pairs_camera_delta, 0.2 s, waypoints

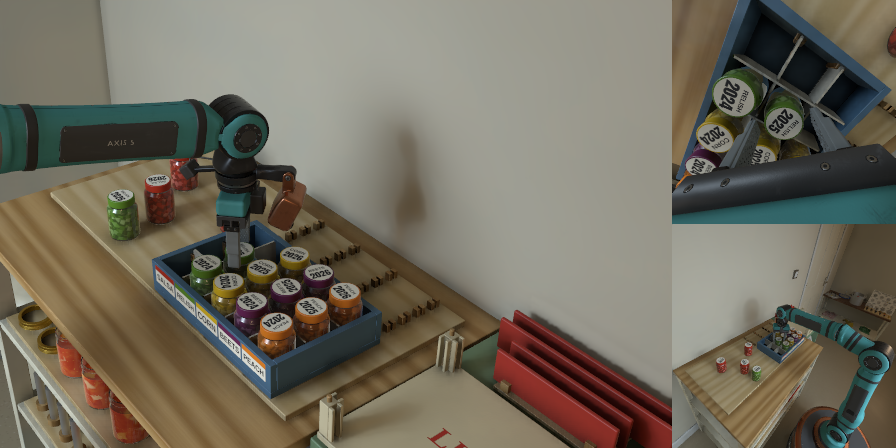R -163 39 1508, -3 85 53, 11 -52 85, 68. Camera 946, 3 -85 -53

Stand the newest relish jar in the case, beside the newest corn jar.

position x=-13 y=-45 z=-15 rotation rx=+0.0 ry=+0.1 rz=-0.1
